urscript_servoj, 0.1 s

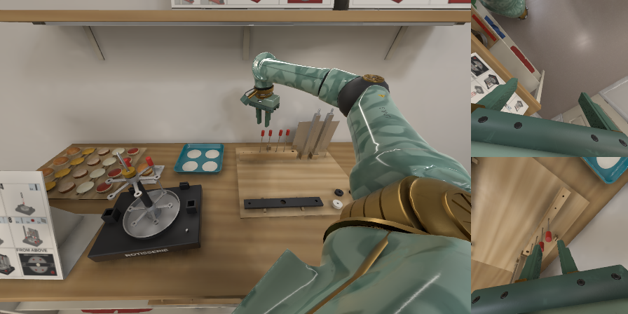R joints 112 64 -104 74 125 -115 129, 501 -532 1118, 2 -17 -98, 99 13 0, 29. L joints 124 63 -97 50 149 -150 48, 450 601 1245, 0 0 -100, -1 100 0, 110. Torso joints 382. Base. Head -40 40. Camera 117 -55 1428, 59 -50 -64, -65 -76 0
servoj([1.9582, 1.1234, -1.8140, 1.2849, 2.1742, -2.0021, 2.2465]) # right
rq_move(189) # right
servoj([2.1691, 1.0978, -1.6857, 0.8726, 2.5937, -2.6130, 0.8328]) # left
rq_move(0) # left
set_torso([0.382])
set_base([0.000, 0.000, 0.0000])
set_head([-0.7014, 0.6933])

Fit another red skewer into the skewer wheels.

servoj([1.9397, 1.1301, -1.8127, 1.2942, 2.1570, -1.9774, 2.2396]) # right
set_base([0.000, 0.000, -0.0001])
